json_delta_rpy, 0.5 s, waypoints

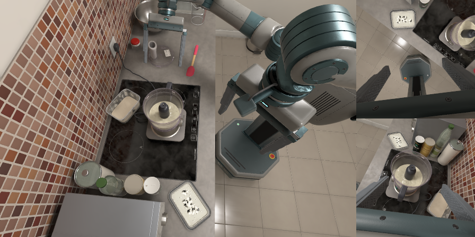R 523 -494 377, 51 45 -73, 75 -65 12, 128. L 577 -82 530, 0 0 -100, 0 -100 0, 128. Camera 814 -61 946, -28 -32 -91, -77 64 2

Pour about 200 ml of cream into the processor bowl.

{"right": {"position": {"x": 63.2, "y": 8.0, "z": -20.8}, "rotation": {"roll": 1.4, "pitch": 5.2, "yaw": -11.8}}, "left": {"position": {"x": -0.1, "y": -0.1, "z": -0.1}, "rotation": {"roll": -0.1, "pitch": 0.0, "yaw": 0.0}}}
